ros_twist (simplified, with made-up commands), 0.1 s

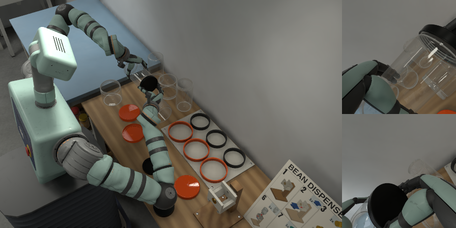R 473 18 246, 4 100 5, 93 -2 -37, 77, tips 9 -5 105, 20 86 105, 4 84 106. L 474 125 236, -3 -6 -100, -100 -1 4, 70, tips 11 4 104, 16 -80 105, 2 -78 107. Base. Camera 7 -872 1173, 37 57 -74, 84 -54 0

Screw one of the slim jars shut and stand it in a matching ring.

right_twist: {linear: {x: -0.008, y: 0.001, z: -0.008}, angular: {x: -0.01, y: -0.06, z: 0.07}}
right_gripper: {position: 0.062}
right_thumb: {thumb_x: 0.000, thumb_y: 0.000, thumb_z: 0.000}
right_index: {index_x: 0.000, index_y: 0.000, index_z: 0.000}
right_middle: {middle_x: 0.000, middle_y: 0.000, middle_z: 0.000}
left_twist: {linear: {x: 0.000, y: 0.000, z: 0.000}, angular: {x: 0.00, y: 0.00, z: 0.00}}
left_gripper: {position: 0.056}
left_thumb: {thumb_x: 0.000, thumb_y: 0.000, thumb_z: 0.000}
left_index: {index_x: 0.000, index_y: 0.000, index_z: 0.000}
left_middle: {middle_x: 0.000, middle_y: 0.000, middle_z: 0.000}
cmd_vel: {linear: {x: 0.000, y: 0.000}, angular: {z: 0.00}}
